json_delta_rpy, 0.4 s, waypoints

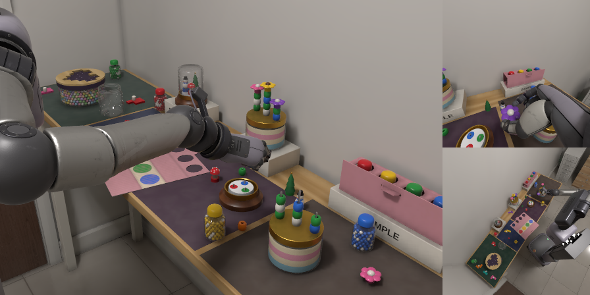R 489 -225 162, 37 58 -72, 84 -54 0, 19, tips 13 18 104, 13 61 105, 6 38 53, -8 36 47. Base. Camera 151 -949 609, 31 82 -47, 94 -35 1

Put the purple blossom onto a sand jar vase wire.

{"arm": {"position": {"x": 79.9, "y": -108.8, "z": 23.7}, "rotation": {"roll": 0.0, "pitch": -0.5, "yaw": 4.2}, "grip": 0.05, "thumb": {"thumb_x": 1.4, "thumb_y": 16.4, "thumb_z": -4.7}, "index": {"index_x": 1.9, "index_y": -17.4, "index_z": -4.1}, "middle": {"middle_x": 0.0, "middle_y": -0.8, "middle_z": 0.0}, "ring": {"ring_x": 0.0, "ring_y": 0.0, "ring_z": -0.1}}}
